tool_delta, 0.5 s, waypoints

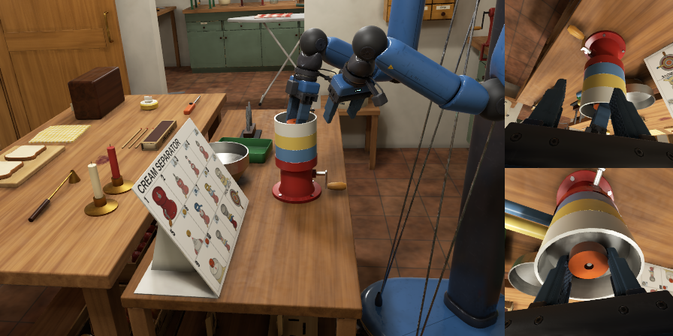R 98 440 1239, -24 97 -9, 38 0 -93, 49. L 203 384 1125, -19 87 46, -93 -1 -37, 60. Base. Camera 664, -2 42 91, 100 6 0

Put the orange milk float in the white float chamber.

R501500504500500500516 L500500500 B500500500
